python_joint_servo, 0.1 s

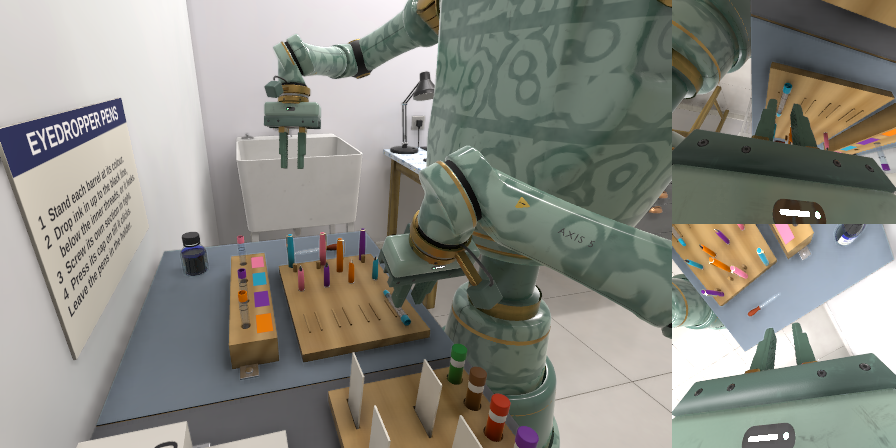R joints 39 70 -50 127 102 -92 8, 351 -270 183, 9 24 -97, 94 -35 1, 24. L joints 2 33 -42 129 69 -99 -5, 238 82 62, 1 -44 -90, 100 2 0, 21. Torso joints 451. Base. Camera 451 496 367, -23 -89 -39, -97 25 0
right.servo_j([0.687, 1.217, -0.867, 2.220, 1.784, -1.601, 0.140])
right.gripper.move(0.024)
left.servo_j([0.027, 0.569, -0.727, 2.247, 1.202, -1.731, -0.082])
left.gripper.move(0.021)
torso.move(0.451)
base.move(0.000, 0.000, 0.000)

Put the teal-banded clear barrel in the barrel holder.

left.servo_j([0.022, 0.566, -0.729, 2.234, 1.189, -1.716, -0.099])
